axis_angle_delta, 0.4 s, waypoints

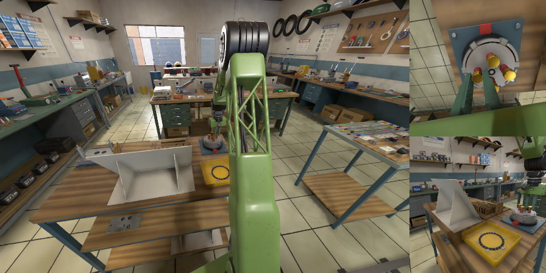R 776 -236 93, 0 0 -100, 9 100 0, 20. Base. Head -22 32. Camera 23 161 623, 78 -31 -54, -37 -93 0

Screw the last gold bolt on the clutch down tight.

position: 0.0 0.0 0.0; gripper: 3.5
base: 0.0 0.0 0.0
